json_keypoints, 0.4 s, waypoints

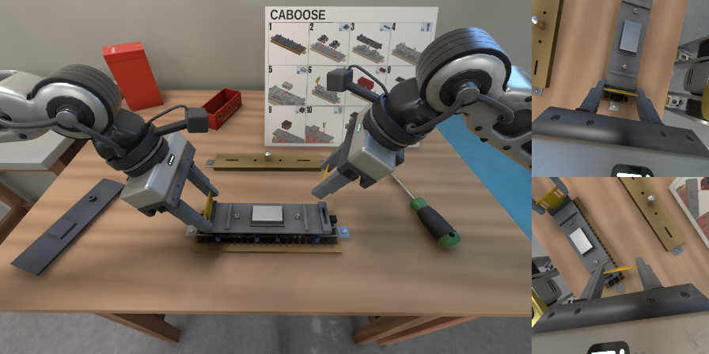R 371 -100 106, 17 40 -90, 93 -38 0, 54. L 330 96 80, 0 -44 -90, -100 2 -1, 54. Base. Head 0 48. Camera 118 0 387, 67 0 -74, 0 -100 0
{"right": {"points": [351.1, -147.6, 214.6, 336.7, -85.8, 106.3, 405.1, -113.6, 106.5]}, "left": {"points": [330.5, 148.7, 187.8, 293.1, 97.1, 79.6, 367.0, 95.6, 80.0]}, "base": [0.0, 0.0, 0.000], "head": [-0.002, 0.837]}

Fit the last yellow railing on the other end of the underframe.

{"right": {"points": [329.6, -155.3, 204.7, 295.4, -102.3, 96.6, 366.5, -104.8, 96.3]}, "left": {"points": [330.2, 149.1, 185.7, 294.4, 96.7, 77.8, 365.7, 96.0, 78.0]}, "base": [-0.5, -0.1, 0.000], "head": [-0.009, 0.824]}
